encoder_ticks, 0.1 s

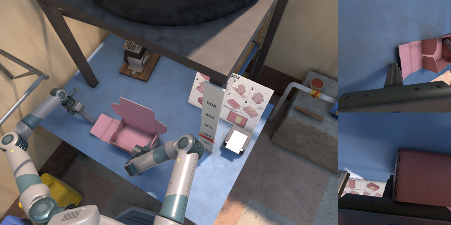R joints 90 4 -126 118 -149 99 -41, 600 -15 28, 82 -14 -56, 18 98 2, 10. L joints 70 58 -77 74 111 -81 3, 621 401 28, -8 -50 -87, -13 -86 50, 0. Torso joints 619. Base. Camera 104 -349 1548, 41 19 -89, 29 -96 -7
3076,2090,614,3390,352,3172,1583,10,2849,2710,1169,2896,3316,1127,2079,0,619,0,0,2048

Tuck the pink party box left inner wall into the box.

3039,2053,561,3354,290,3239,1624,8,2850,2707,1168,2891,3316,1124,2078,0,618,0,0,2048
